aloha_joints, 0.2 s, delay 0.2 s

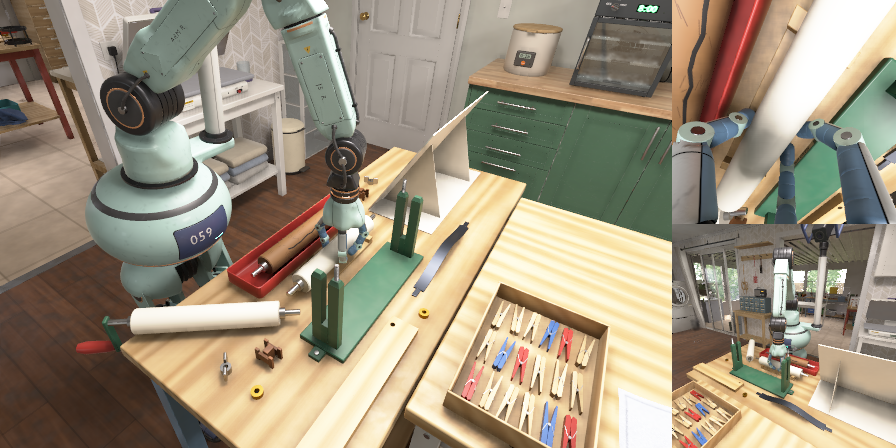R joints -19 37 119 -5 20 25, 395 142 34, 0 -1 -100, 100 -1 0, 41, tips 0 -44 147, 16 13 143, -15 14 143. Torso joints 315. Base. Camera 754 -429 598, -45 68 -58, 83 56 2
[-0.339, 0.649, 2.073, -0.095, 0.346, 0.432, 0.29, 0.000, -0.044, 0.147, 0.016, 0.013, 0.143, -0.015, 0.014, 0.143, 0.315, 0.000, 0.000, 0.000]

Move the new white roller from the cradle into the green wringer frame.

[-0.340, 0.508, 2.083, -0.069, 0.477, 0.406, 0.18, 0.000, -0.019, 0.140, 0.014, -0.003, 0.139, -0.012, -0.004, 0.139, 0.315, 0.000, 0.000, 0.000]
